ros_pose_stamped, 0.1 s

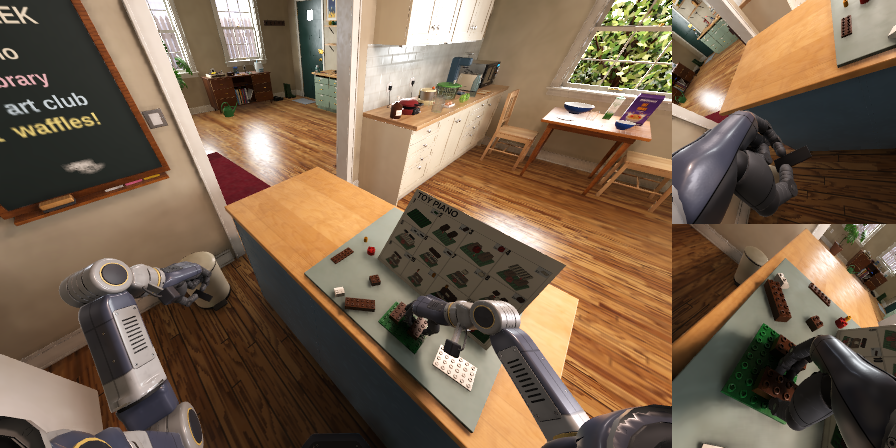R 408 -245 897, 1 0 -100, 74 67 0, 25, tips 14 25 124, 24 65 125, 7 65 124, -11 42 56, -22 42 51. L 449 361 1015, 0 0 -100, -96 30 0, 4, tips 17 -32 107, 18 -59 108, 6 -44 67, -10 -42 59, -22 -41 54. Base. Camera 114 0 1554, 75 -1 -66, -1 -100 0
right_pose: {position: {x: 0.4081, y: -0.2448, z: 0.8971}, orientation: {x: 0.408, y: 0.913, z: 0.001, w: 0.003}}
right_gripper: {position: 0.0250}
right_thumb: {thumb_x: 0.0144, thumb_y: 0.0252, thumb_z: 0.1237}
right_index: {index_x: 0.0238, index_y: 0.0650, index_z: 0.1246}
right_middle: {middle_x: 0.0066, middle_y: 0.0654, middle_z: 0.1237}
right_ring: {ring_x: -0.0105, ring_y: 0.0425, ring_z: 0.0559}
right_little: {little_x: -0.0219, little_y: 0.0416, little_z: 0.0509}
left_pose: {position: {x: 0.4485, y: 0.3609, z: 1.0146}, orientation: {x: -0.593, y: 0.805, z: 0.003, w: 0.001}}
left_gripper: {position: 0.0040}
left_thumb: {thumb_x: 0.0173, thumb_y: -0.0324, thumb_z: 0.1069}
left_index: {index_x: 0.0182, index_y: -0.0587, index_z: 0.1081}
left_middle: {middle_x: 0.0063, middle_y: -0.0441, middle_z: 0.0667}
left_ring: {ring_x: -0.0097, ring_y: -0.0416, ring_z: 0.0590}
left_little: {little_x: -0.0216, little_y: -0.0408, little_z: 0.0540}
base: {forward: 0.0000, left: 0.0000, turn_left: 0.000}

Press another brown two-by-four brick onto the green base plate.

right_pose: {position: {x: 0.4073, y: -0.2447, z: 0.8974}, orientation: {x: 0.406, y: 0.914, z: -0.001, w: 0.000}}
right_gripper: {position: 0.0099}
right_thumb: {thumb_x: 0.0198, thumb_y: 0.0660, thumb_z: 0.1058}
right_index: {index_x: 0.0211, index_y: 0.0458, index_z: 0.1178}
right_middle: {middle_x: 0.0054, middle_y: 0.0479, middle_z: 0.1168}
right_ring: {ring_x: -0.0107, ring_y: 0.0427, ring_z: 0.0556}
right_little: {little_x: -0.0211, little_y: 0.0408, little_z: 0.0517}
left_pose: {position: {x: 0.4503, y: 0.3603, z: 1.0149}, orientation: {x: -0.593, y: 0.805, z: 0.003, w: 0.000}}
left_gripper: {position: 0.0002}
left_thumb: {thumb_x: 0.0177, thumb_y: -0.0336, thumb_z: 0.1058}
left_index: {index_x: 0.0189, index_y: -0.0547, index_z: 0.1061}
left_middle: {middle_x: 0.0063, middle_y: -0.0442, middle_z: 0.0661}
left_ring: {ring_x: -0.0098, ring_y: -0.0415, ring_z: 0.0589}
left_little: {little_x: -0.0212, little_y: -0.0408, little_z: 0.0542}
